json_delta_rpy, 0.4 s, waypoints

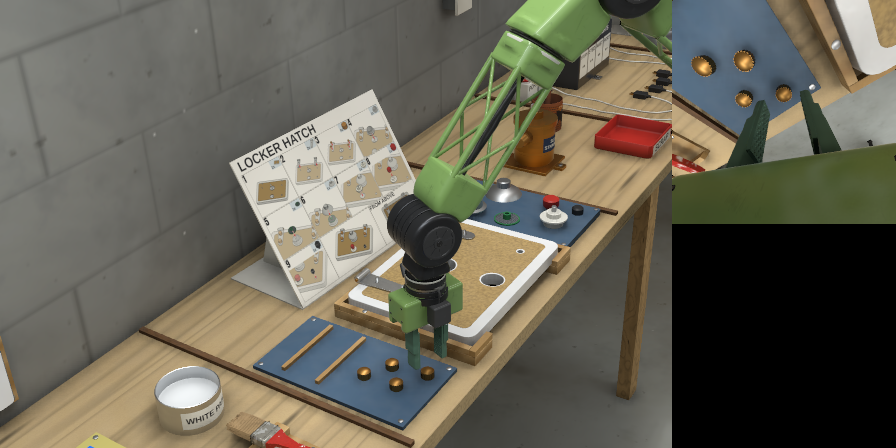R 859 224 43, 0 0 -100, -92 -39 0, 41. Base. Camera 1112 1419 979, -9 -87 -48, -99 14 -7

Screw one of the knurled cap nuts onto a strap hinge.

{"arm": {"position": {"x": 0.0, "y": 0.0, "z": -30.0}, "rotation": {"roll": -0.5, "pitch": -0.4, "yaw": 0.5}, "grip": 0.35}, "base": {"forward": 0.2, "left": 0.3, "turn_left": 0.0}}
